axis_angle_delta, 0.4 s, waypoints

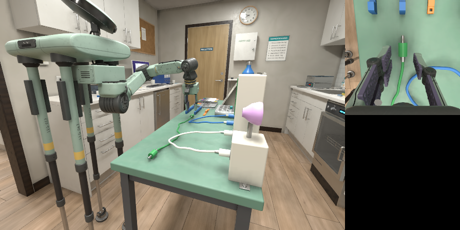R 543 293 950, 0 26 -97, 100 1 0, 38. Base. Camera 796 -627 1154, -37 89 -26, 93 38 0

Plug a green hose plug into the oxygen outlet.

position: 0.0 0.0 -4.6; rotation: 0.01 0.00 1.00 0.5
